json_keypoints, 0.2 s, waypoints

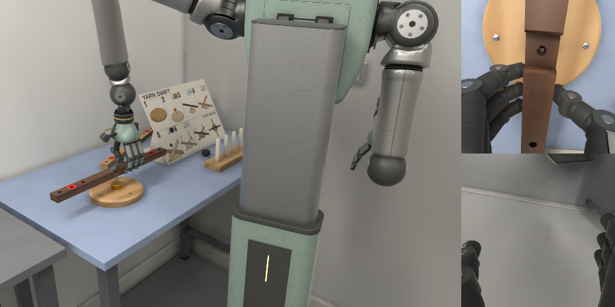R 366 -237 905, 1 0 -100, 0 100 0, 126, tips 0 -75 145, 23 74 147, 0 74 147, -23 74 147. L -24 528 922, -3 -1 -100, 24 97 -1, 25, tips 0 22 144, 23 -21 147, 0 -21 146, -23 -21 146. Base. Camera -1019 -167 1477, 87 30 -39, 34 -94 5
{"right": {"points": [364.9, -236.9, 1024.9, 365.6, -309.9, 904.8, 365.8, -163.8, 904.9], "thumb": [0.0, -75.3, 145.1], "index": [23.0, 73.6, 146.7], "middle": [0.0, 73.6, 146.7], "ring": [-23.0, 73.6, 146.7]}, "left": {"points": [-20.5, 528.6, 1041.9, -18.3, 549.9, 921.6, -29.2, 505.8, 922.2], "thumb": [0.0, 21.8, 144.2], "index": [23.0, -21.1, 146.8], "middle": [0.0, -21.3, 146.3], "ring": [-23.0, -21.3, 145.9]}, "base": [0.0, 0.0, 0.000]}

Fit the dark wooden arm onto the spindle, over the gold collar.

{"right": {"points": [365.9, -237.3, 1024.6, 365.8, -310.4, 904.7, 365.8, -164.3, 904.6]}, "left": {"points": [-19.5, 528.8, 1032.1, -19.3, 543.2, 912.0, -27.1, 513.0, 912.4], "thumb": [0.0, -10.1, 127.7], "index": [23.0, -1.3, 138.9], "middle": [0.0, -2.4, 139.3], "ring": [-23.0, -3.4, 140.0]}, "base": [0.1, -0.2, 0.000]}
